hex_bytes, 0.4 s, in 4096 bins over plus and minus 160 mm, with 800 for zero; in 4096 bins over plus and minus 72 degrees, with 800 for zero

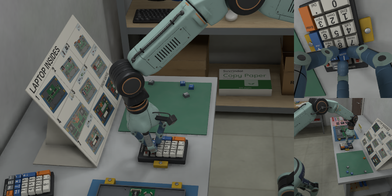R -60 913 1035, 19 98 12, -81 22 -54, 15, tips 0 -16 147, 13 7 147, -14 8 147. Base. Camera 960, -5 59 81, 100 8 0

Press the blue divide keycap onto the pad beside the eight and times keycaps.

7FE809826800800800E9B8007E680381481380F7EC81580F800800800
